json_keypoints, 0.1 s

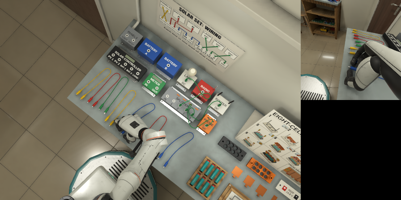R 380 223 1, -38 5 -93, 14 99 0, 10, tips 24 44 154, 25 89 157, 9 62 105, -14 57 94, -31 56 84. Base. Camera 441 90 1404, 12 11 -99, 72 -70 1
{"arm": {"points": [425.0, 217.0, 112.3, 377.9, 208.2, 1.3, 382.1, 237.7, 1.2], "thumb": [24.4, 44.2, 154.4], "index": [24.9, 89.0, 156.8], "middle": [9.2, 61.7, 105.1], "ring": [-14.2, 57.2, 94.1], "little": [-30.8, 56.0, 84.1]}, "base": [0.0, 0.0, 0.000]}

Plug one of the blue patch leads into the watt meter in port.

{"arm": {"points": [438.0, 215.1, 111.7, 391.3, 206.2, 0.6, 395.4, 235.6, 0.4], "thumb": [24.5, 44.3, 154.4], "index": [24.8, 89.0, 156.9], "middle": [9.1, 61.7, 105.3], "ring": [-14.4, 57.3, 93.3], "little": [-30.1, 56.0, 83.4]}, "base": [-0.2, 0.1, 0.000]}
